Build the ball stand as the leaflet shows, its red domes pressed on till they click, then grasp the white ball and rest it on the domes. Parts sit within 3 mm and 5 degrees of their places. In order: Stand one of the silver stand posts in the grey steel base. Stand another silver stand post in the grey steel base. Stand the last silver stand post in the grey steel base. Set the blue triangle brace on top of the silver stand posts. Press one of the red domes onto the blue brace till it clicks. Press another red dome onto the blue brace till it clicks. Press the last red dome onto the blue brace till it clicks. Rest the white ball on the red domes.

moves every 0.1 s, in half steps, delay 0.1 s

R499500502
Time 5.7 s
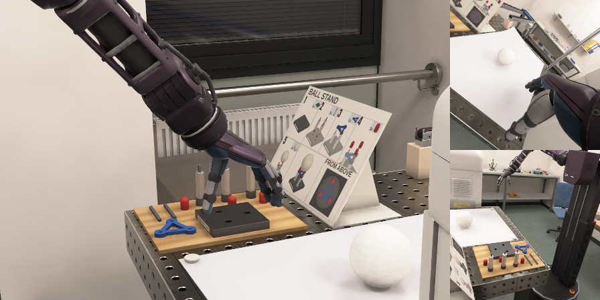C516 R507581463500600500592500538081t513490603i518589604m503590605r489590602l476588586e446491427

B502503499
B508511498
R498498504 B516523496
B524534494
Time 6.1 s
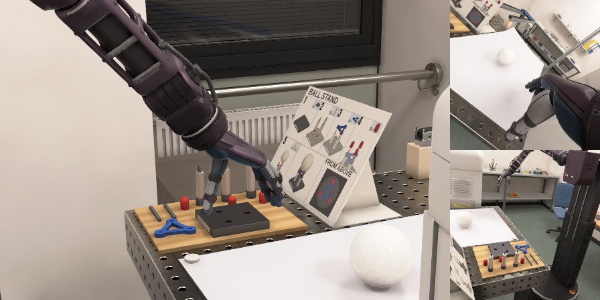C516 R507581465500600501592500538081t513490603i518589604m503590605r489590602l476588586e446491429

B530543493
B535550492
B538553491
B538553490
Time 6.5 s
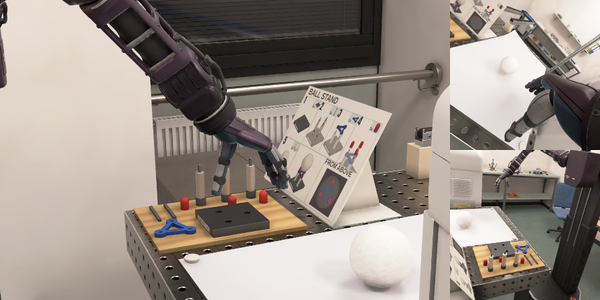C516 R511581485500600500593500536081t513490603i518589604m503590605r489590602l476588586e448491446

B537551491
B533546492
B528539493
B521530495
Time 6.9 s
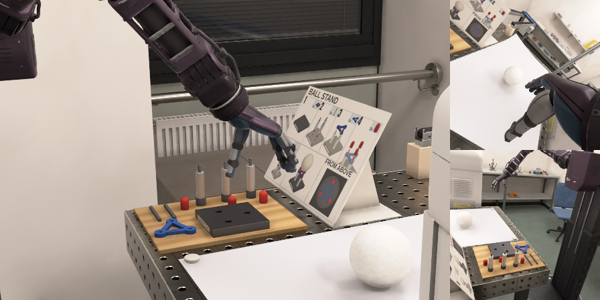C516 R516581505500600500594500534081t513490603i518589604m503590605r489590602l476588586e453491469

B512518497
hold
hold
hold
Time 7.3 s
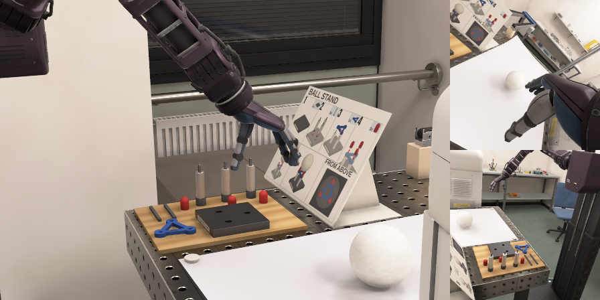C516 R518581512500600500594500533081t513490603i518589604m503590605r489590602l476588586e454491479

hold
hold
hold
hold
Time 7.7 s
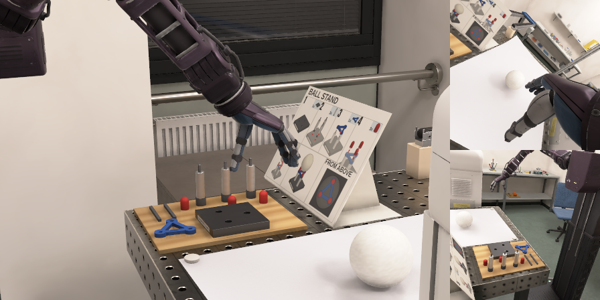C516 R517581511500600500594500533081t513490603i518589604m503590605r489590602l476588586e454491478

hold
hold
R499502502
R498512504e500514500
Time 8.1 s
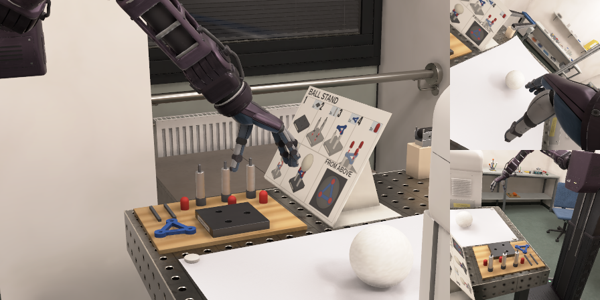C516 R517581511500600500594500533081t513490603i518589604m503590605r489590602l476588586e454491478

R498526504e500528500
R498542504e500544500
R499552502e501554498
R499558502e501558498
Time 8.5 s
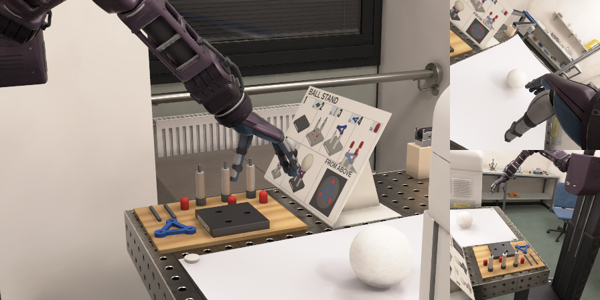C516 R517587511500600500594500533081t513490603i518589604m503590605r489590602l476588586e454496478

R499556502e501556498
R499550502e500552500
R497550501e500552500
R497550501e500550500
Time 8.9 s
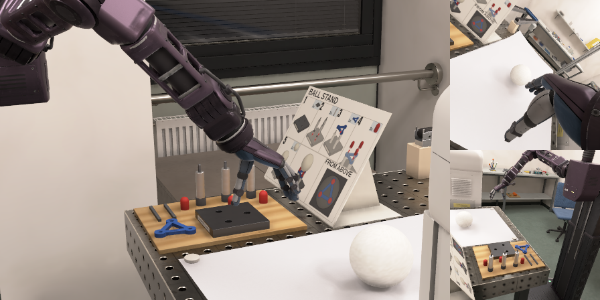C516 R518597511500600500594500533081t513490603i518589604m503590605r489590602l476588586e454506478

R498550504e500550500
R498546504e500548500
R498546504e500546500
R499542502e500544500
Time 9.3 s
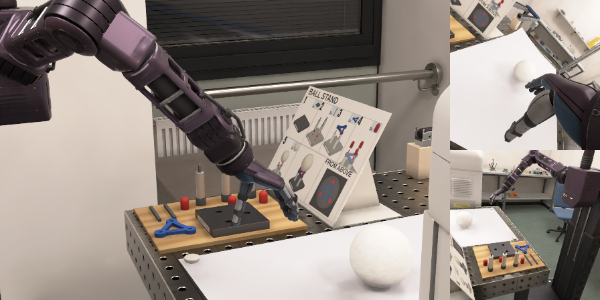C516 R517607511500600500594500533081t513490603i518589604m503590605r489590602l476588586e454516478

R499544502e500544500
R499544502e500546500
R497546501e500546500
R499542502e499542502
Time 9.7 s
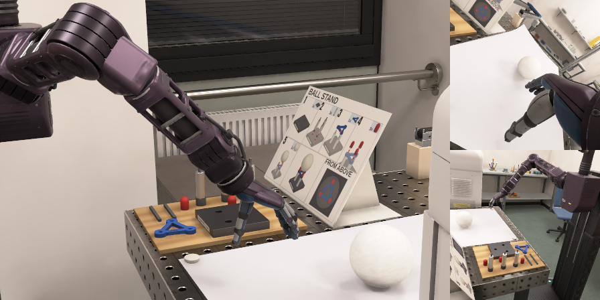C516 R517615511500600500594500533081t513490603i518589604m503590605r489590602l476588586e454524478

R499532502e500532504
R499518502e498518504
R499506502e499506502
Re500502500
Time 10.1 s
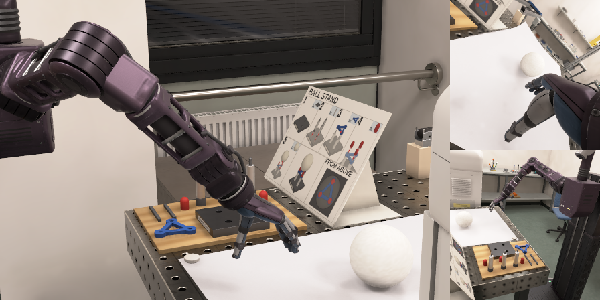C516 R518621511500600500594500533081t513490603i518589604m503590605r489590602l476588586e454531478

hold
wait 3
Rr500499500
Ri501500500m501500500r500483501l501493503
Ri502500500r501456489l503469505
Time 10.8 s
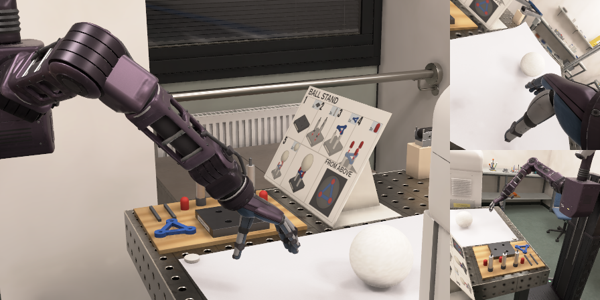C516 R518621511500600500594500533081t513490603i518589604m503590605r489589602l476588586e454531478

Rm502500500r502446464l506449489
Rr502462455l505453465
Rr501486464l504475460
Rl501495474
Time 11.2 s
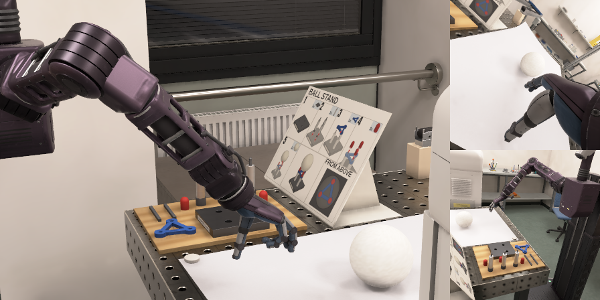C516 R517621511500600500594500533081t513490603i520589604m505590605r491533565l483533568e454531478

Rr500500496l500501491
Rr500500498l500501498
Rl500500498e494510493
Rl500500499e486524483
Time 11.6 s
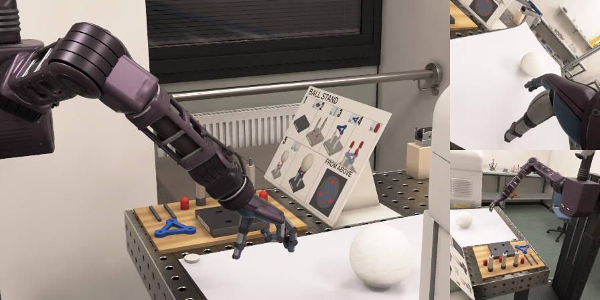C516 R518621511500600500594500533081t513489603i520589604m505590605r491534556l482533551e454531478

Re478536475
Re472548470
R488498503t500512501i500485501m500488500e467548470
R472498509
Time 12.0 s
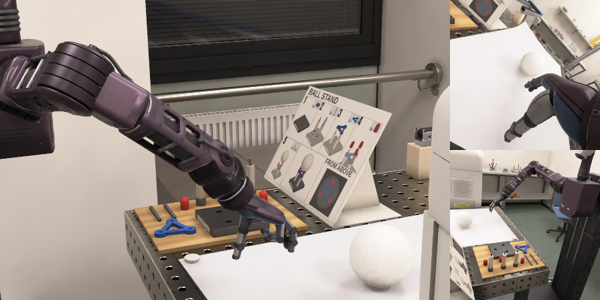C516 R518621511500600500594500533081t513490603i520589604m505589605r491534555l482533550e451537474

R448496527t500513501i500487500m500488500
R431492552t500511500i500490500m500488500
R423486579t500513500i500488500m500488500
R427484599t500512500i500489500m500488500
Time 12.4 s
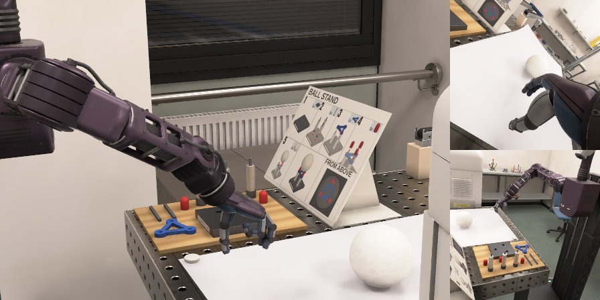C516 R506620520500600500594500533049t513508605i520568606m505571605r491534555l482533550e443542469

R440482609t500510500i500495500m500495500
R452480612t500503500i500497500m500495500e496690514
R462480608t500503500m500496500e514688537
R473484595t500503499i500496499m500497499e535632553
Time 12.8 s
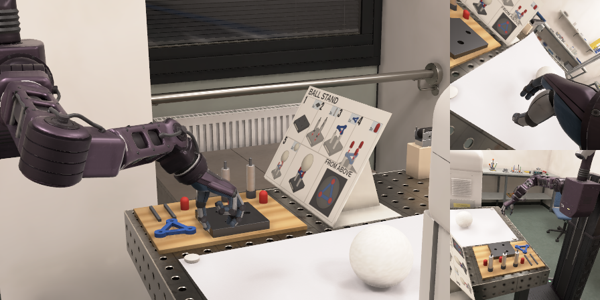C516 R497616537500600501594500533035t513516605i520562605m505564605r491534555l482533550e442562469

R481488581t501513497i500493498m500493498r500500498l500500498e548574554
R482488575t500501500i501500500m500499500r500500501l501500500e560516542
R484488570i500502501r500500501e572468535
R487488562i500504501l500500501e577434533
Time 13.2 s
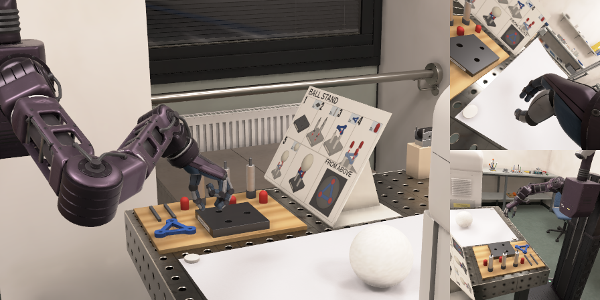C516 R493614553500600500594500533024t513522604i520558605m505559605r491534555l482533550e451580479

R489490559e574428535
R489490559e572424541
R487488569e579416564
R485484581e583412583
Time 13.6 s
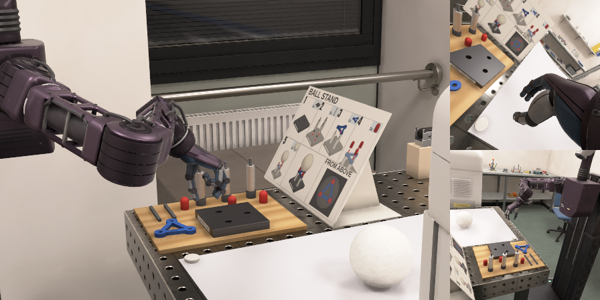C516 R491612564500600500594500533030t513518605i520561605m505561605r491534556l482533550e465568487

R487482593e581412607
R486482605
R485480616e561416648
R484478624e545414654
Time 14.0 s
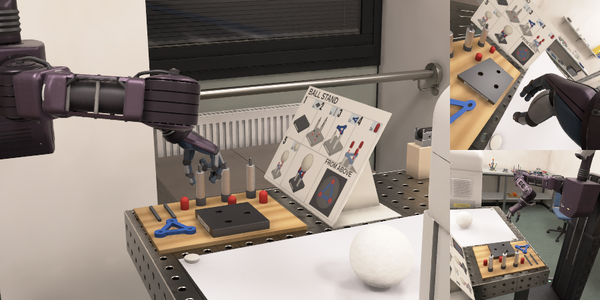C516 R489609582500600500594500533031t513518605i520561605m505561605r491534556l482533550e481553506

R486478628e525412660
R487480626e504420651
R489480627e486418649
R492480626e472432641
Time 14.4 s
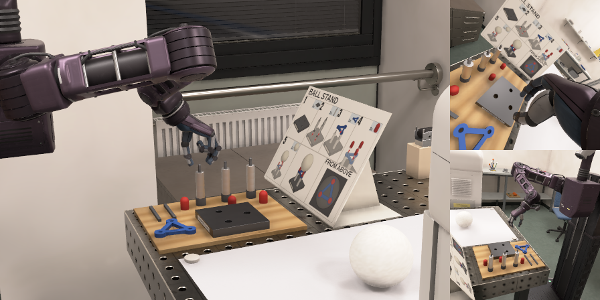C516 R487605606500600500594500533031t513518605i520561605m505561605r491534556l482533550e487537536

R491482627e468458626
R493484624e471490610
R494488616e473510595
R497494595e479522576
